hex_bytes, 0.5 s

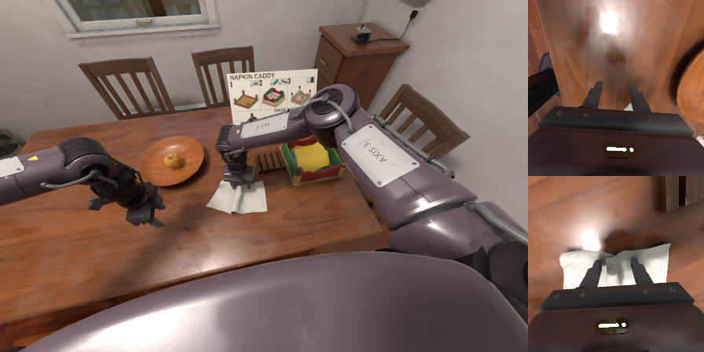R -94 647 381, 0 100 0, 100 0 -1, 54. L -337 548 212, 0 100 0, -21 0 98, 49. Base. Head -12 56. Camera 666, 0 83 56, 100 0 0

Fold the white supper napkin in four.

7827F07F88137FB81B7E48008008008008008008DD800800800800800
